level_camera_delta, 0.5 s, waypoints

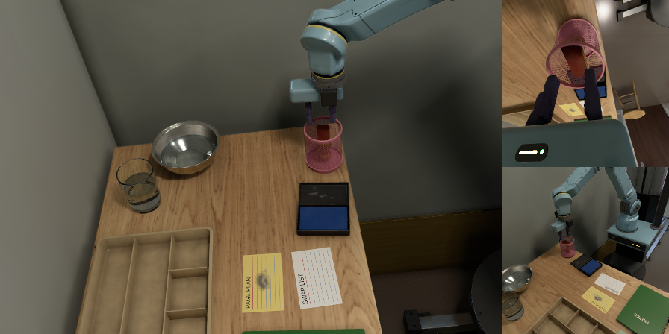R 73 774 911, 0 100 -3, 100 0 -7, 36. Camera 1659, -9 70 71, 99 12 0

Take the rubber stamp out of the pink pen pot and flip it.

R503547491484498501500
